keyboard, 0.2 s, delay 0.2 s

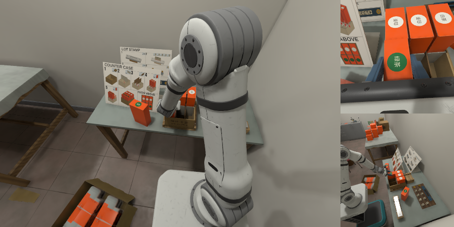R 8 568 536, 10 65 75, 99 -1 -13, 50. Base. Camera 750, 0 78 62, 100 0 0

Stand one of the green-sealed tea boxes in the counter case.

> z15
